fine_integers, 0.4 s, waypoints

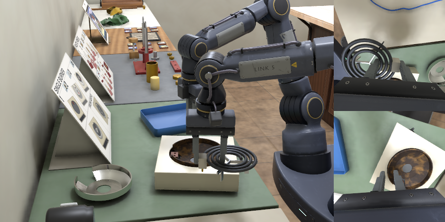R 436 -183 144, -1 0 -100, -26 97 0, 22. L 474 98 164, 0 -1 -100, 96 -28 0, 51. Base. Camera 750 929 653, -19 -90 -39, -98 21 -2
43551,-18330,14428,4102,-31029,51,2151,47395,9786,16380,25107,18778,-100,5107,0,0,0

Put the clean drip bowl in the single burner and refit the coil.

46623,-18030,12633,4605,-31075,-4,1831,47306,10276,16494,25168,18823,-51,4115,2,14,1
